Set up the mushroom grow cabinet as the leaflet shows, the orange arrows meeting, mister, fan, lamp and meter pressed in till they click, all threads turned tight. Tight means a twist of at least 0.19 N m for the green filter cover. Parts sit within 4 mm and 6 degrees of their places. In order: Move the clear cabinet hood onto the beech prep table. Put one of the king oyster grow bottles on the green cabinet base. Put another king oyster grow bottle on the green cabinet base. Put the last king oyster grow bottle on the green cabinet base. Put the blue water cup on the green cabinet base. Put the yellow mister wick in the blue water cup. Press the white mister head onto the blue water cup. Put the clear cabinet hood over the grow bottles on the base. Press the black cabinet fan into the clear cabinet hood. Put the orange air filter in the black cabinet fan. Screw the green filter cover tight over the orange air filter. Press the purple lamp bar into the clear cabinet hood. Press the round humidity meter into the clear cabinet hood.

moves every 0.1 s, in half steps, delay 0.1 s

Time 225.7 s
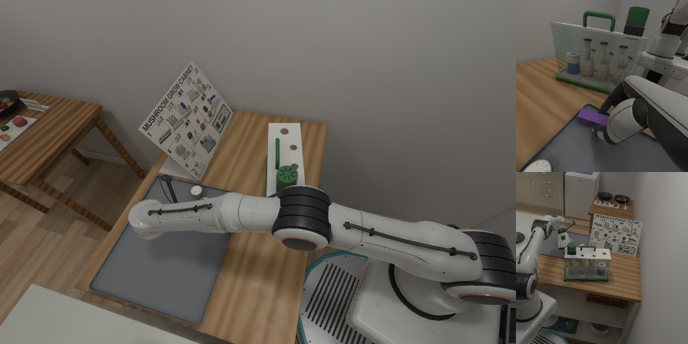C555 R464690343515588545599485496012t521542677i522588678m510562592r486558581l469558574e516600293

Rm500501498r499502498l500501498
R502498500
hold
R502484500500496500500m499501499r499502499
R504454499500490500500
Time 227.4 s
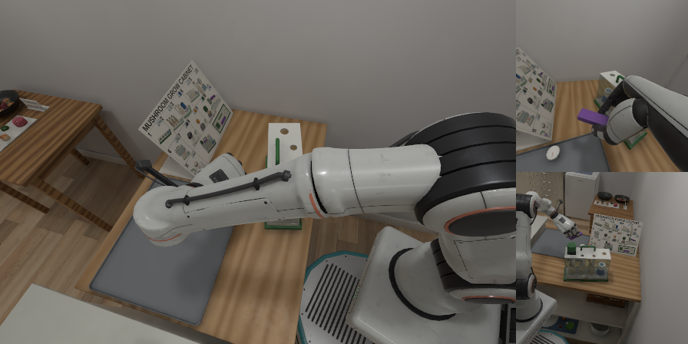C555 R465640343479588543574486566012t521542677i522588678m509564589r485561579l469560572e549550282

R509418503500464500500
R509418503502464500500
R510420502502464500500
R511420504500462500500
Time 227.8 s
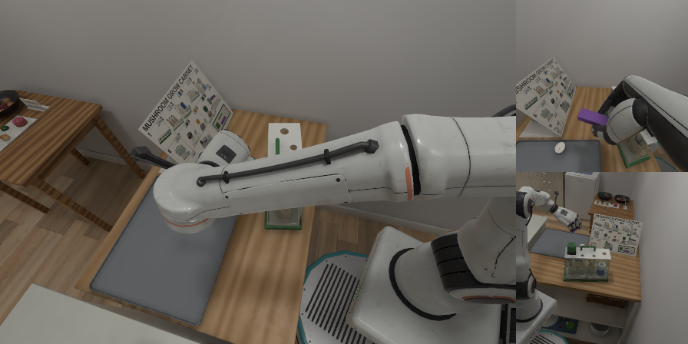C555 R465621343467588534550486585012t521542677i522588678m509564589r485561579l469560572e572538280

R515418508500462500500
R520418509500462500500
R522422509500464502500
R526420510500462502500
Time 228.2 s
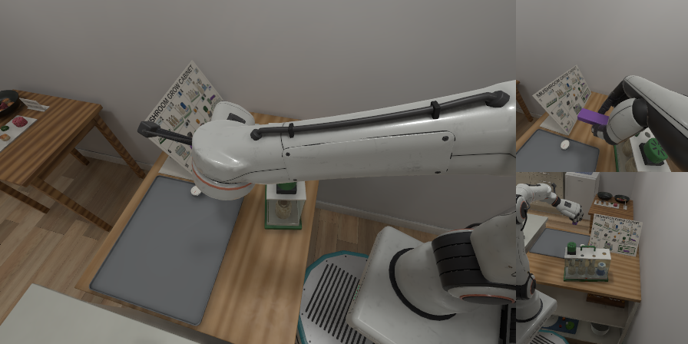C555 R468604345459588523524486596012t521542677i522588678m509564589r485561579l469560572e591534278

R532424511500462500500
R537428515498464500500
R543434518498462502500
R554440520500462502500
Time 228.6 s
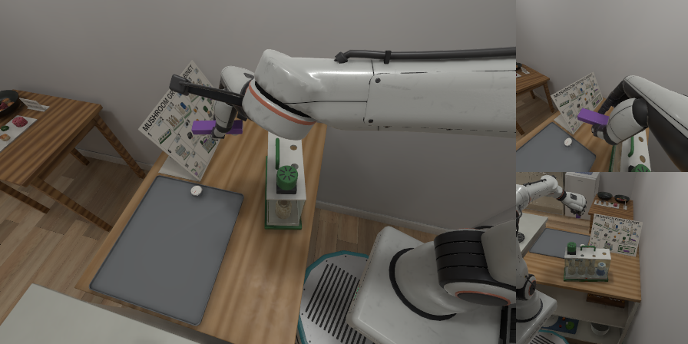C555 R474590346454588511499487599012t521542677i522588678m509564589r485561579l469560572e604534275

R558450521500466500500
R556464522500470500500
R554476522500472502500
R554484520500472502500
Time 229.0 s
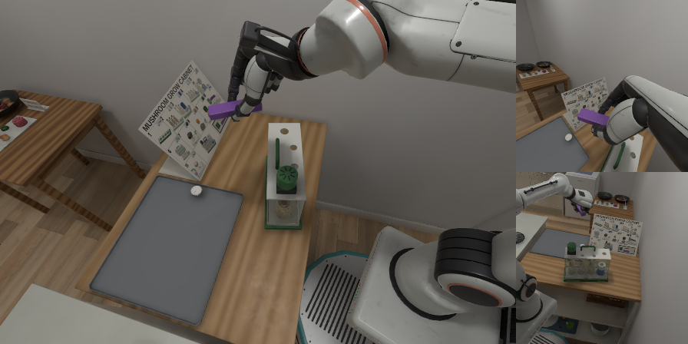C555 R486580351452588498471487595012t521542677i522588678m509564589r485561579l469560572e617536265

R554492520500474500500
R552496520498474500500
R551502518498474500500
R551508518500474500500
